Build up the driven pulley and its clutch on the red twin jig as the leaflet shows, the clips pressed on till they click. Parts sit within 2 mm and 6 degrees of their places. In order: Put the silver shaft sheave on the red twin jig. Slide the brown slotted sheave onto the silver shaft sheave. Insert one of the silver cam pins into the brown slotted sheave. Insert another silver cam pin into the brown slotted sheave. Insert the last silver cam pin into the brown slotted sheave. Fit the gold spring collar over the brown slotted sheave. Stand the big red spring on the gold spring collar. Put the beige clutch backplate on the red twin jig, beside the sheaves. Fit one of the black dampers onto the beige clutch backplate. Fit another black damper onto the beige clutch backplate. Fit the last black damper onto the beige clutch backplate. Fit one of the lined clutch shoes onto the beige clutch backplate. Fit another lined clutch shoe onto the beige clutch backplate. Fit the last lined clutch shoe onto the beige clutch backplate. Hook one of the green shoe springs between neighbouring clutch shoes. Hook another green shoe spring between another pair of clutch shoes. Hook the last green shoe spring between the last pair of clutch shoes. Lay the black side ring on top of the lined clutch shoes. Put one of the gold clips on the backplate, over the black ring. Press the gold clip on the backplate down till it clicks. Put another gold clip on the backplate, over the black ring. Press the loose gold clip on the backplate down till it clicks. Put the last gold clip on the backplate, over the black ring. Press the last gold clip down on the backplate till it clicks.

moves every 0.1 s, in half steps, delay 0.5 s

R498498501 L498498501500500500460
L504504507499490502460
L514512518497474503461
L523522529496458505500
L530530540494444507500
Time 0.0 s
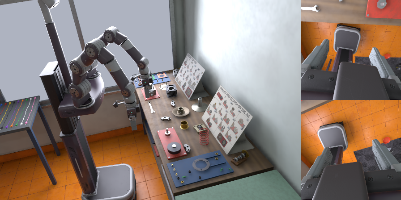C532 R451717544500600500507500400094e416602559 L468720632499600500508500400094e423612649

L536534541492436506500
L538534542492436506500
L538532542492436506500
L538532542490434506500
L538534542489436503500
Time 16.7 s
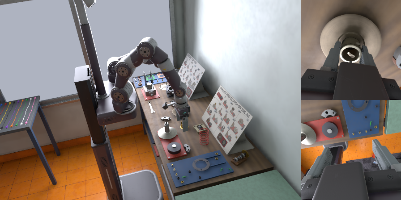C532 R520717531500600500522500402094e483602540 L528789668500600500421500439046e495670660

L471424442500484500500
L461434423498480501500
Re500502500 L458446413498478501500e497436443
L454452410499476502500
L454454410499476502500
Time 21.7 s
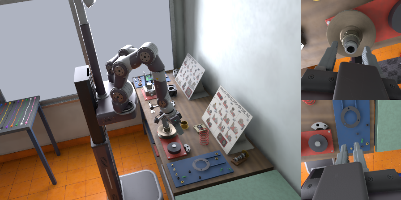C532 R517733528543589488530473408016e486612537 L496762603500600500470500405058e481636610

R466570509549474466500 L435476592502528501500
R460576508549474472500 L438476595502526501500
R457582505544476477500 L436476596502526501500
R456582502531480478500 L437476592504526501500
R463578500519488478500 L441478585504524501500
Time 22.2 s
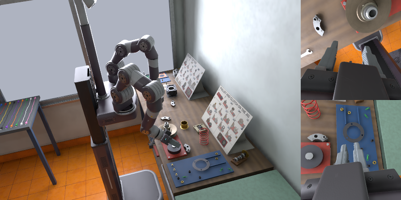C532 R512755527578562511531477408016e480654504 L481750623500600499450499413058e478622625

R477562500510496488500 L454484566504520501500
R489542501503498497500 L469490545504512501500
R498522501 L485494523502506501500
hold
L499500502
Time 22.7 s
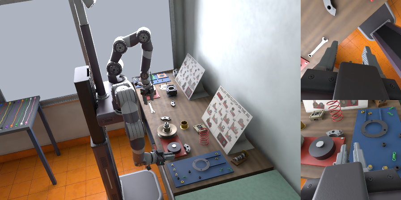C532 R502776527584533543546499411016e456690489 L465743647500600499431499428058e473616648

hold
hold
hold
R498496501 L499500504
L501500504
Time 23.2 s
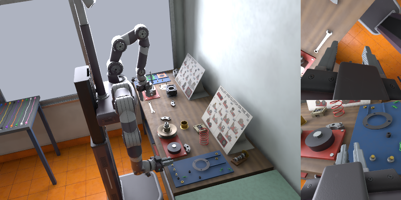C532 R501782527584531544547500412016e454697490 L461742652500600499426500432058e471615655

hold
R499498502
hold
hold
R502506499
R507514496
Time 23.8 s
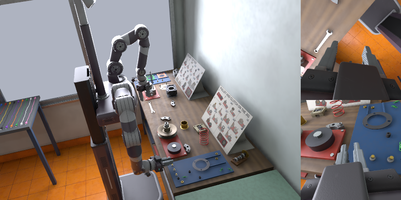C532 R501782527584531544547500412016e454696490 L461742653500600500426500432058e471615655

R508514494500502500500
R506512493
R502506499
hold
hold
hold
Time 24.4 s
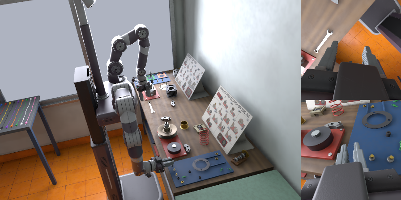C532 R502784526584531544546500411016e455699491 L461742653500600500426500432058e471615655

R500496500
hold
hold
R499502502
hold
hold
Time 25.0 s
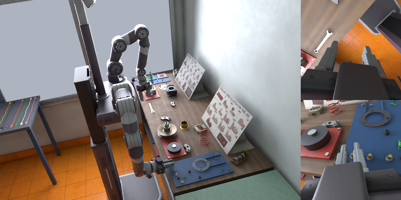C532 R503785526584531544546500411016e455699491 L461742653500600500426500432058e471615655

hold
hold
R498498501500500500497
R498498501500500500496
hold
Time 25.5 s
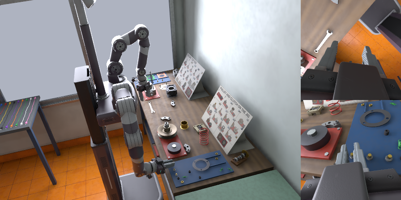C532 R503785526584531544546500411016e455700491 L461742653500600500426500432058e471615655

R500498500500500500497
hold
R499498502500500500497
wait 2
R499496502
R499484502
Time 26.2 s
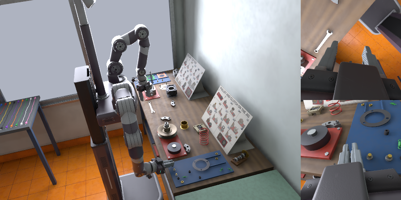C532 R503785526584531544546500411008e455700491 L461742653500600500426500432058e471615655

R499468502
R505448512498498501500
R512434522493494502500
R522426539490490507500
R529422554487488511500
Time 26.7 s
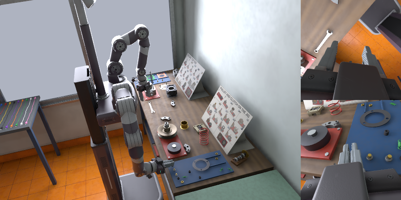C532 R503783526584531544546500411007e455698491 L461742652500600500426500432058e471615655

R527426568484486514500
R523432575481486515500
R517438580480484521500
R514444585477482525500
R508454591474480528500
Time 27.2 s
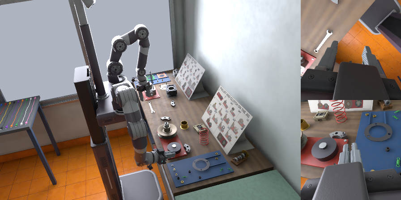C532 R507767533580540546551496414007e467678491 L461742652500600500426500432058e471615655

R503462594470478531500
R496472595468478533500
R491482597466478534500
R487494598463478535500
R485502598461478537500
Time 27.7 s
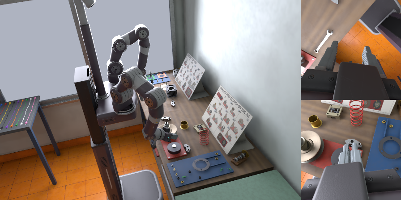C532 R512751555561565545565491424007e492648518 L462742653500600500426500432058e471615655

R482512595459478534500
R480522592460478532500
R481532590460478530500
R482538586461480527500
R481544582464480523500
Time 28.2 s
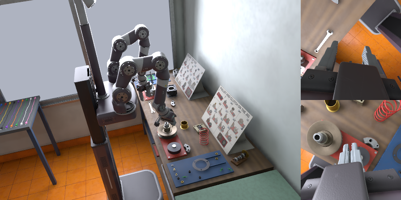C532 R510748581528592526580493441007e494626566 L461742653500600500426500432058e471615655

R482552578465480521500
R489556576468482518500
R493558562471486515500
R491556526483490510500
R490550491
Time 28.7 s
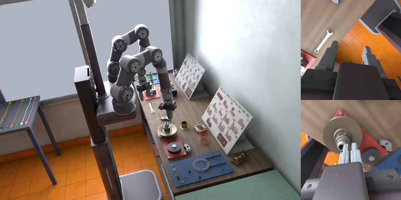C532 R504757606500600492591497459007e488634595 L461742653500600500426500432058e471615655

R492538475500498500500
R494528476
R496514486
hold
R499498498
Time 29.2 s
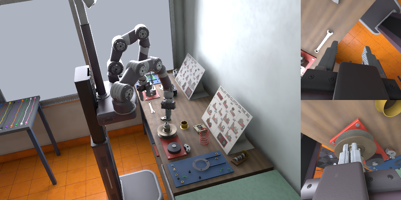C532 R501773617490595470595500470007e486656609 L462742653500600500426500432058e471615655

hold
hold
hold
R499500496
hold
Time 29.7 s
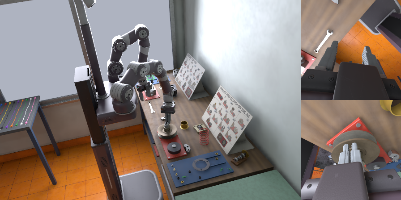C532 R501776615491595470596500471007e487659609 L461742653500600499426500432058e471615655

R499498496
hold
R499498498
hold
R501500498
R503502497
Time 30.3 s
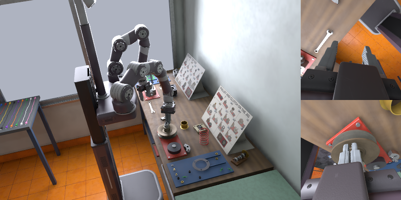C532 R501776614491595470596500470007e487659608 L461742653500600500426500432058e471615655

R505504495
R502502494
R496500491
R495498488
R495498488
R496498491
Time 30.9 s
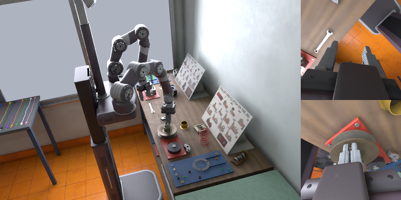C532 R502777614491595470596500470007e488659608 L461742653500600500426500432058e471615655

R496498491504500499500
R496498491512500495500
R496498493521500493500
R496496493527500493500
R495496495527500491500
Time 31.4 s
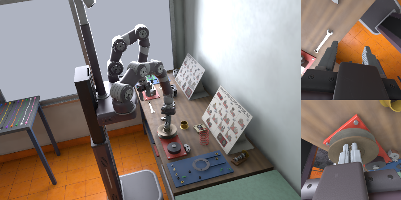C532 R501777612491595471596500471007e488659607 L461742653500600500426500432058e471615655

R495496495523502492500
R495496495516500496500
R497500495
hold
R497502497500502500500
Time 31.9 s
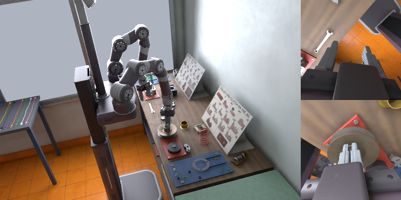C532 R501776610497599489596500471007e489653603 L461742653500600499426500432058e471615655

hold
R497502497500500500500
hold
hold
R497500497500500500509
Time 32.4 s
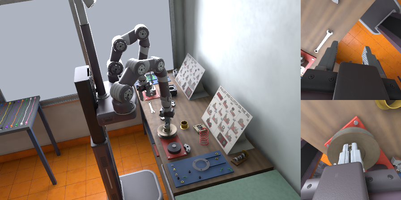C532 R501776610499600496595500470007e490651601 L461742653500600500426500432058e471615655

hold
hold
R498500499
R499500502
R500498506
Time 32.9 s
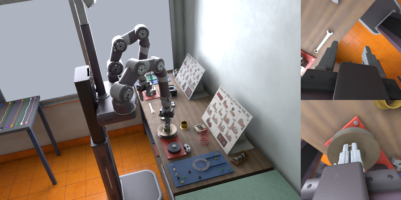C532 R501776610499600496595500470007e490651601 L461742653500600500426500432058e471615655

R497496510495500503500
R490498507488500505500
R485498502484500506500
R485500494484500506500
R494500492489500503500
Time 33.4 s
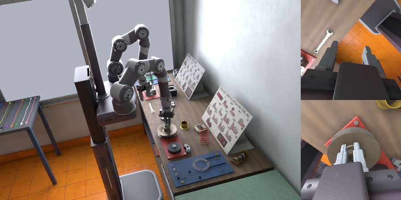C532 R501776611499600496595500470016e490651601 L461742653500600500426500432058e471615655

R498498493494500500500
R500496500491500502500
R503492511479500507500
R504490516477500508500
R502494509486500504500
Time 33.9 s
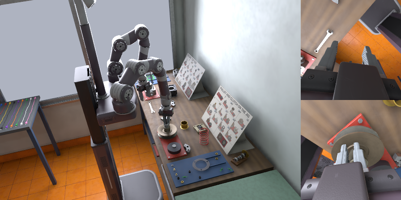C532 R498776611494599484595500470016e488653605 L461742653500600500426500432058e471615655

hold
R499498498
hold
R499486498
R499460498
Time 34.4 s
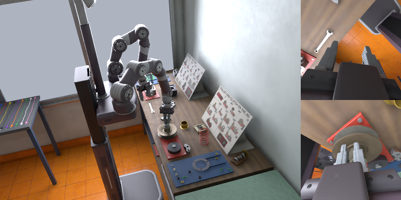C532 R499775613490595470595500470016e487657608 L462742653500600500426500432058e471615655

R501438490504502499500
R502426469512506495500
R505426445520510489500
R510434428527514485500
R514444419532516482500
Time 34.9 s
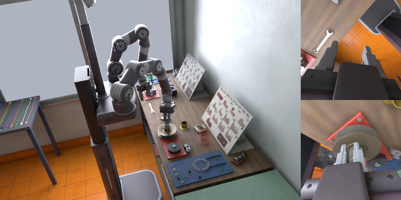C532 R499771613490595471595500470016e486653608 L462742653500600500426500432058e471615655

R517450416535516479500
R518454414538518475500
R518462412539520473500
R521470408538520469500
R524476405539520465500e506502375
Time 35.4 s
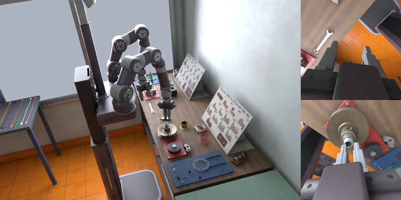C532 R502753599500600492592497460016e487630591 L461742653500600499426500432058e471615655

R523486403537522463500 Le493498494
R519498402537522463500
R515508402536522462500
R512516404533522464500
R506528404531522465500
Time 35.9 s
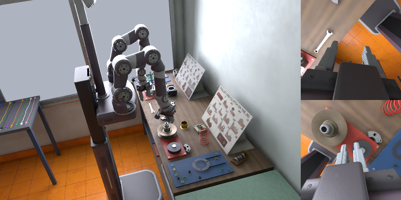C532 R508744575527592526582492443016e487622558 L461742653500600499426500432058e471615655

R499538406528520468500
R494548411525518472500
R488556418523518475500
R482562422520516479500
R481568428517514484500
